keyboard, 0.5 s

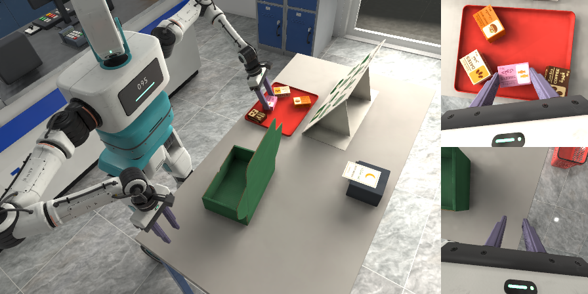R -263 896 437, 15 98 -8, -47 0 -88, 40. L 113 1006 1132, 35 93 -13, -37 0 -93, 74. Base. Camera 1818, -9 75 65, 99 12 0

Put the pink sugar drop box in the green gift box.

L> a11 r73 s43 x15
